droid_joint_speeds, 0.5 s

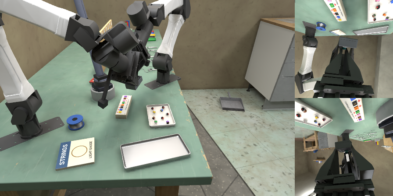R joints 53 -7 122 30 45 -49, 183 29 944, -33 75 -58, -90 -44 -5, 39. L joints 71 -39 140 25 96 -1, 169 44 965, 36 -73 -58, 91 40 7, 8. Camera 685 -298 1241, -67 53 -52, 63 78 -1

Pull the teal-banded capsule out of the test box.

[0.00, 0.00, 0.01, 0.01, 0.01, 0.00, 0.61, 0.01, 0.03, -0.14, 0.01, 0.00, 0.00, 1.00]
